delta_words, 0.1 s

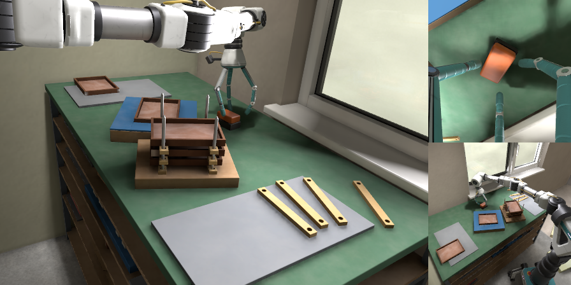R 102 436 1142, 10 98 -18, 76 4 65, 77, tips 0 -44 200, 39 23 200, -38 22 199. Base. Camera 1290, 4 44 90, 100 -8 0

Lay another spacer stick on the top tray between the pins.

R right 4 up 25 near 15 tipaway 1 cw 9 close 20t500512500i490494500m510494500 B500500500
